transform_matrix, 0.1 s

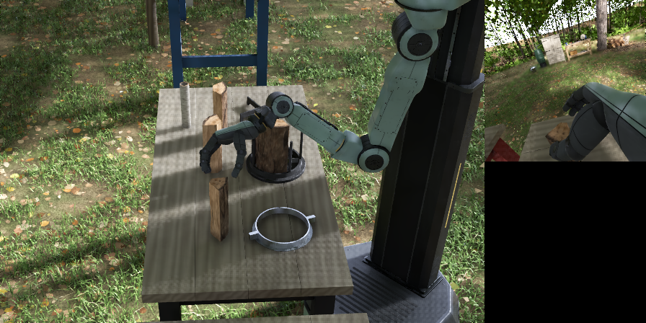R 554 -298 234, 69 33 -65, 43 -90 -1, 72, tips 20 11 149, 27 102 150, 5 102 150, -16 102 145. Base. Camera 1647 841 1412, -58 -56 -59, -69 72 0
matrix: 0.584 0.433 0.686 0.554 0.275 -0.901 0.335 -0.298 0.763 -0.007 -0.646 0.234; gripper: 0.072; thumb: 0.020 0.011 0.149; index: 0.027 0.102 0.150; middle: 0.005 0.102 0.150; ring: -0.016 0.102 0.145
base: 0.000 0.000 0.000

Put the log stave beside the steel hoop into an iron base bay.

matrix: 0.584 0.428 0.689 0.562 0.270 -0.904 0.333 -0.293 0.765 -0.009 -0.643 0.208; thumb: 0.019 0.010 0.149; middle: 0.005 0.101 0.150
